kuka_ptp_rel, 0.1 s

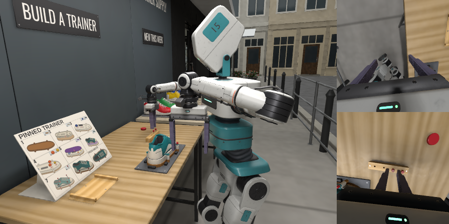R joints 96 81 -96 111 -89 90 -121, 387 -413 79, 0 1 -100, -49 -87 -1, 29. L joints 118 71 -97 125 -71 101 -64, 338 299 192, 0 1 -100, 87 -48 -1, 115. Torso joints 368. Base. Camera 569 1075 526, -19 -96 -23, -98 20 -3

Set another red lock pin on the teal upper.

R: PTP_REL {A1 -0.86, A2 0.15, A3 -0.41, A4 0.24, A5 -0.58, A6 -1.11, A7 0.09}
